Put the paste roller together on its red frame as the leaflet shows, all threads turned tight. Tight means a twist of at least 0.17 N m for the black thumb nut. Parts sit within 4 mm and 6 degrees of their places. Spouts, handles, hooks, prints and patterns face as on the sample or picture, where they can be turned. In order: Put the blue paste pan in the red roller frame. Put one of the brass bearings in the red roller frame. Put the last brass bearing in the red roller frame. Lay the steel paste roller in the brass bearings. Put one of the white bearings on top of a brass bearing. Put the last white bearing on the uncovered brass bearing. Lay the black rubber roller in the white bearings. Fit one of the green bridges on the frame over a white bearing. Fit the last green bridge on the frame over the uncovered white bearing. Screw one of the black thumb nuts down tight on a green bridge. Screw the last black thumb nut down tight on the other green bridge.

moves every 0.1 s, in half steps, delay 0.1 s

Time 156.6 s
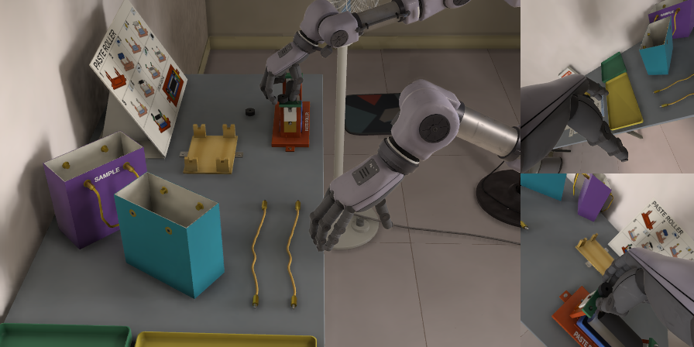C535 R508728660500600501404501473031t515524624i523570625m505570625r489540566l473538560e609661677 L534688480500600500598500520096t515512623i526395624m505394625r484394622l460398603e632670498

R500498500496394498500
R500498500497394497500
R498496501499394498500
R500498500497394497500
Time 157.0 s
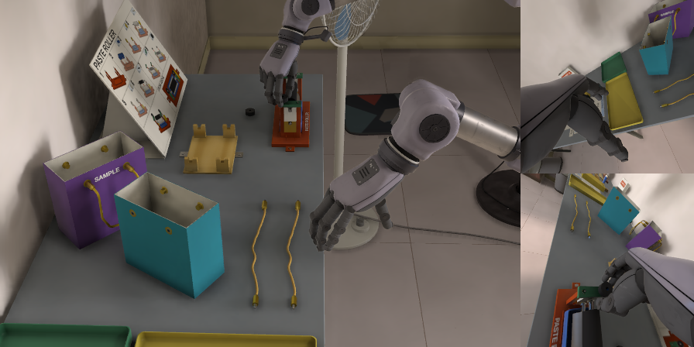C535 R508728660499600501452501412031t515524624i523570625m505570625r489540566l473538560e594653689 L534688481500600500598500520096t515512623i526395624m505394625r484394622l460398603e632670498

R500498500497392497500
R499498498497398497500
R502498499500410497500
R500498497500428497500
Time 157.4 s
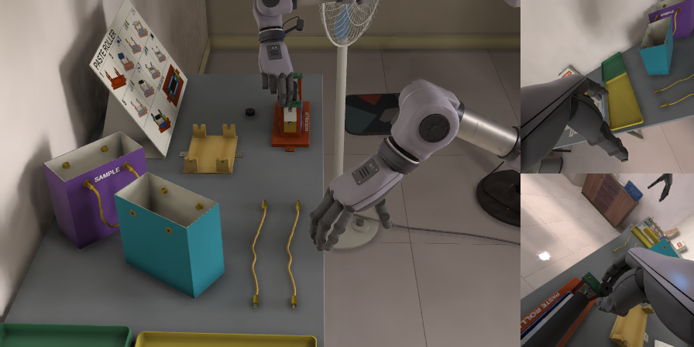C535 R508728660499600500528500404031t515524624i523570625m505570625r489540566l473538560e576659678 L534688480500600500598500521096t515512623i526395624m505394625r484394622l460398603e632670498

R500498500500460497500
R500498500
Ri500499500
R502500499500500497500
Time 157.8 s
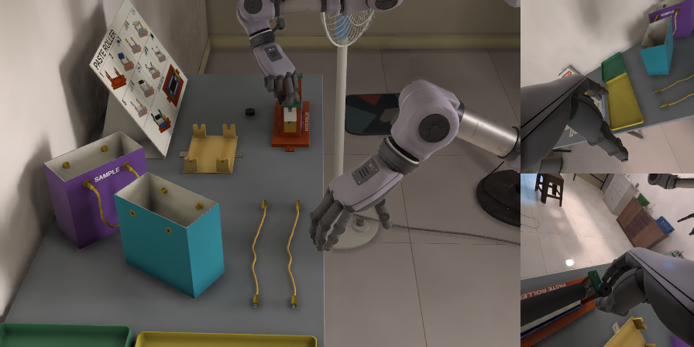C535 R508727660499600499559500419031t515524624i523570625m505570625r489540566l473538560e568661670 L534688480500600500598500520096t515512623i526395624m505394625r484394622l460398603e632670498

hold
hold
Rt500502500i500498500m500499500
R500500500501502502500t500505500i500495500m500496500
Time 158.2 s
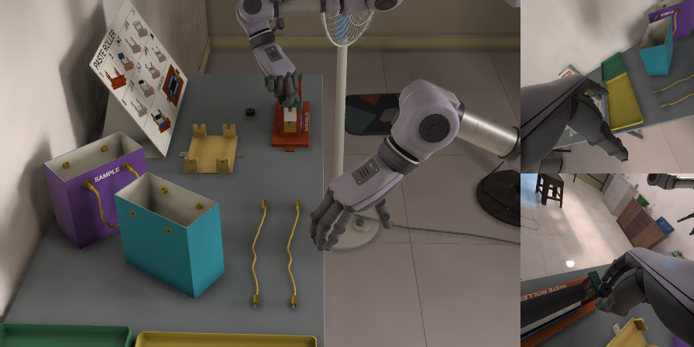C535 R508727660500600500559500419031t515524624i522569625m505570625r489540566l473538560e568661670 L534688480500600500598500520096t515512623i526395624m505394625r484394622l460398603e632670498

R500500500501506502500t500505500i500495500m500496500
R501500502500508500500t500505500i499495500m500495500
R501500502500512500500t500500499i500499500m500495500
R500500500500522500500m500495500
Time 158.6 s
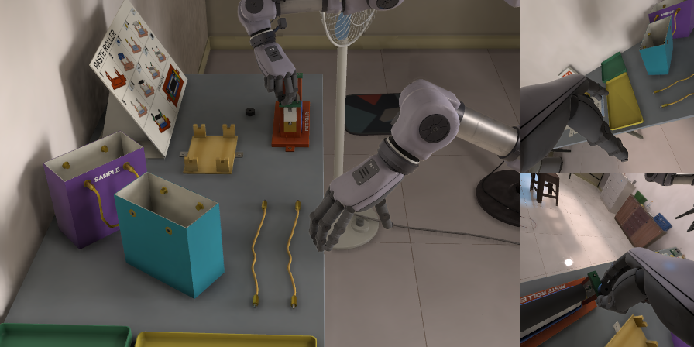C535 R508727660500600500555500416022t515528625i522565626m505565625r489540566l473538560e569661671 L534688480500600500598500520096t515512623i526395624m505394625r484394622l460398603e632670498

R500500500500554500500t501504499i500496499m500499499
R501500502500586500500t501514497i499493498m500497498r500500498l500500498
R501500502500600500500t502521495i499489497m500494497r500500497
R500500500498604501500t503522493i499487496m500491496r500500497l500500497
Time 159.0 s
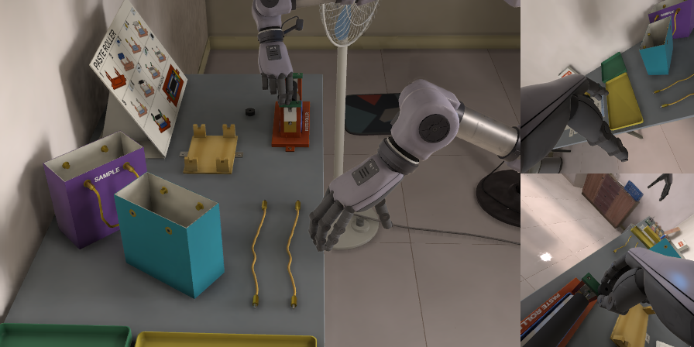C535 R508728660500600501510501400019t514530624i522565626m505564625r489540565l473538559e577658680 L534688480500600500598500520096t515512623i526395624m505394625r484394622l460398603e632670498

R502500499498604501500r500500497
R502500499500604503500r500500497l500500498
R502500499500606503500r500500497l500500498
R500500497500606503500r500501497l500500498
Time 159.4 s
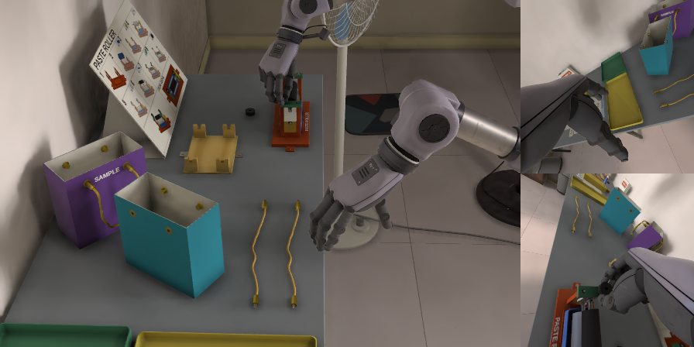C535 R508728660501600501437501423018t514531624i522565626m505563624r489540561l473538556e595653689 L534688480500600500598500520096t515512623i526395624m505394625r484394622l460398603e632670498

R499500498500606503500
R499500498500606503500r500501497l500501498
R499500498501606502500
R499500498503606503500
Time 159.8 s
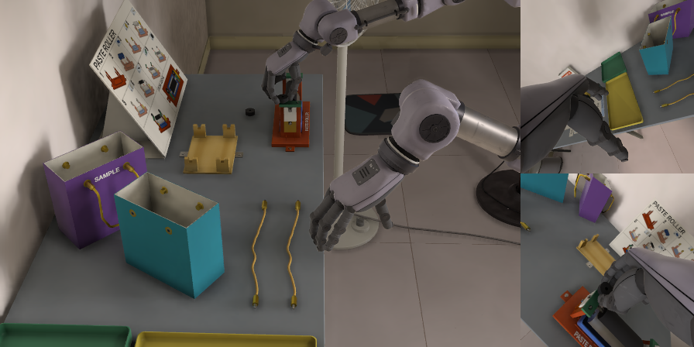C535 R508728660501600499400501491018t514531624i522565626m505563624r488541557l473538554e610661676 L534688480500600500598500520096t515512623i526395624m505394625r484394622l460398603e632670498

R496500498504606502500m500492497r500501499l500501498
R497500500503606500500
R497500500503604500500
R497500500503606500500
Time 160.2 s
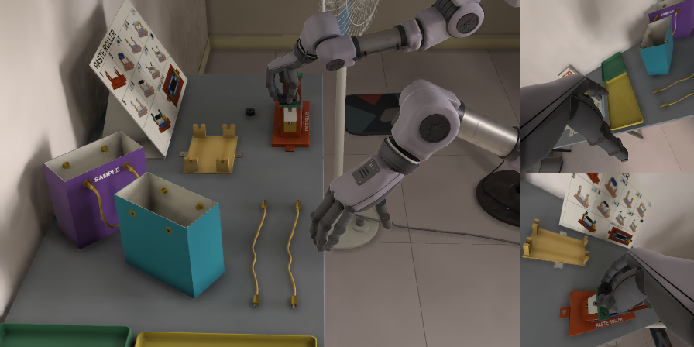C535 R508728660500600499423500564018t514530624i522564626m505562624r488542556l472539551e610671653 L534688480500600500598500521096t515512623i526395624m505394625r484394622l460398603e632670498

R496500501503608500500
R497500503502606499500
R498500501502606499500
R498500501502604499500
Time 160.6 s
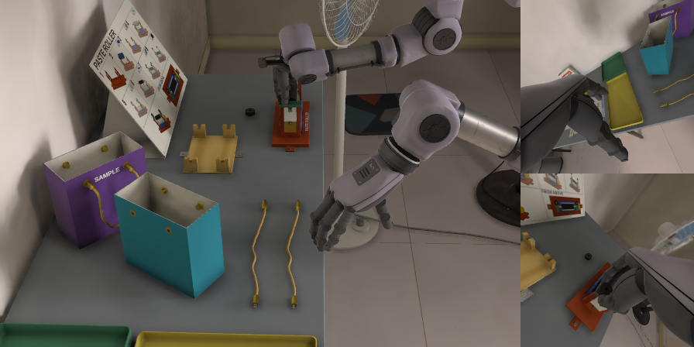C535 R508728660499600499492501600018t514530624i522564625m505562624r488542556l472539551e595675638 L534688480500600500598500521096t515512623i526395624m505394625r484394622l460398603e632670498

R498500501502590499500
R498500501502572499500
R500498503500542497500t505521493l500501499
R500498503500514497500
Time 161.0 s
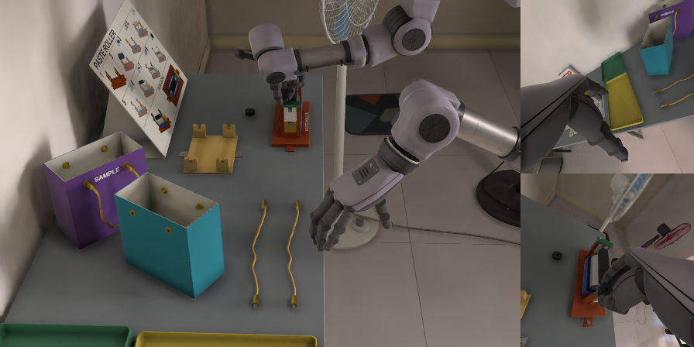C535 R508728660499600500550500586018t513530624i522564625m505562624r488542556l472539551e578673635 L534688480500600500598500520096t515512623i526395624m505394625r484394622l460398603e632670498

hold
hold
Rt504516495i499491497m500495498
R498500501500496500500t501506499i500497499m500498499
R498500501500494500500t500499500i500501500m500501500
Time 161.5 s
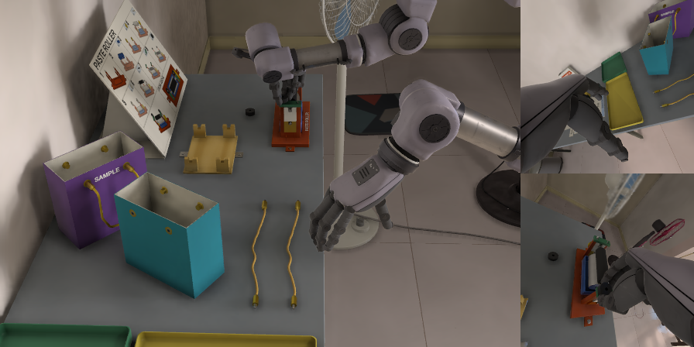C535 R508728660500600500552500585018t514530624i522564625m505562624r488542556l472540550e576673636 L534688480500600500598500520096t515512623i526395624m505394625r484394622l460398603e632670498

R498500501500494500500
R498500501500488500500i500501500m500501500
R498500501500478500500t500500499i500501500m500501500
R498500501500446500500t500498500i500503500m500503500
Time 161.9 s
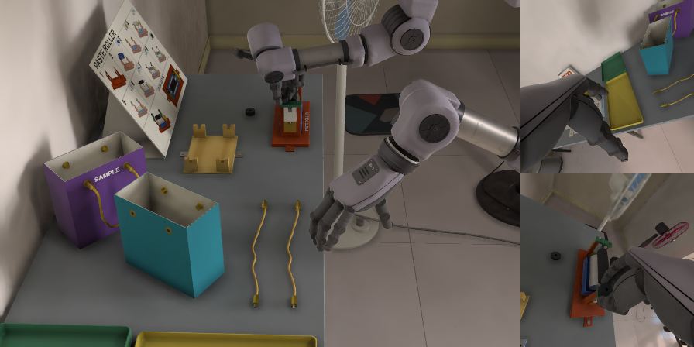C535 R508728660500600500547500588022t514528624i522565626m505563625r488542556l472540550e577673636 L534688480500600500598500520096t515512623i526395624m505394625r484394622l460398603e632670498

R500500500500412500500t501496500i500504500m500505500
R502500499500398500500t501496500m500505500
R502500499501396502500t500498500i500502500m500502500r500499502l500499502
R500500500501396502500m500501500r500499505l501498505
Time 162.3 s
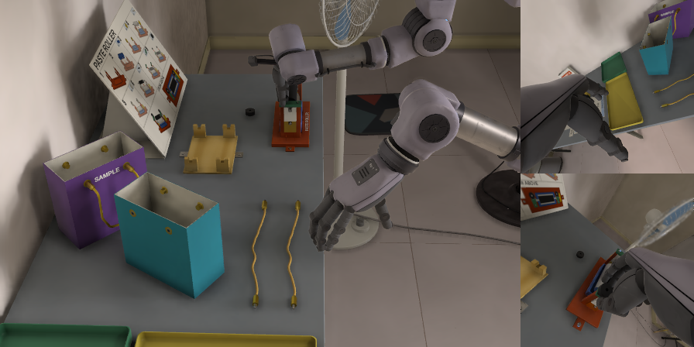C535 R508728660501600500492500600029t514524624i522569626m505568625r488542556l472540550e592675637 L534688480500600500598500520096t515512623i526395624m505394625r484394622l460398603e631670498

R501500502500396500500t500500501r500499505l501498506
R503500500500392500500r500499506l500498505
R502500499498394501500t501501500r500499505l500499504
R502500499498392501500m500500501r500499504
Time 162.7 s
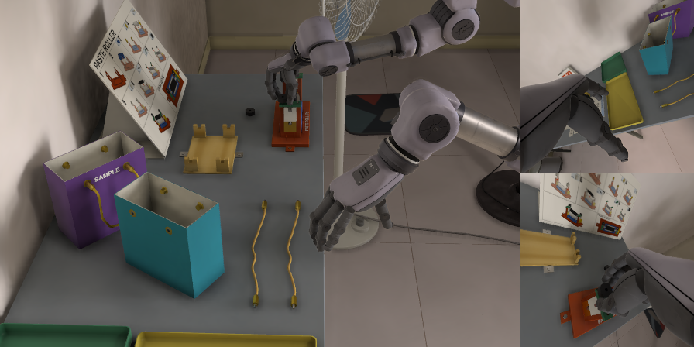C535 R508728660501600501424500565031t514523625i523570626m505569625r489541562l473538557e608672649 L534688480500600500598500520096t515512623i526395624m505394625r484394622l460398603e632670498

R500498500497394500500
R501500502497396500500r500500501l500500501
R500500503497394500500
R501500502497396500500
